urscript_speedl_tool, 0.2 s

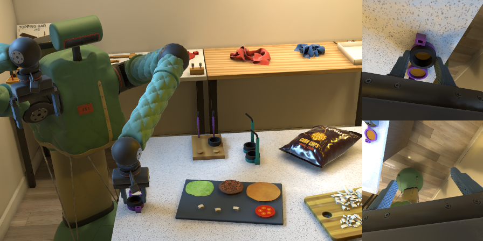R -468 613 1308, 0 100 0, -80 0 -60, 110. L -202 907 1278, 0 98 21, -100 0 -1, 50. Base. Camera 936, -3 44 90, 100 6 0

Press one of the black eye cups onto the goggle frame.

speedl(in_tool([-0.005, -0.001, -0.003, 0.00, 0.00, 0.00]), a=5) # right
rq_move(0) # right
speedl(in_tool([-0.004, 0.001, -0.003, 0.00, 0.00, 0.00]), a=5) # left
rq_move(166) # left
set_base([0.000, 0.000, 0.00])
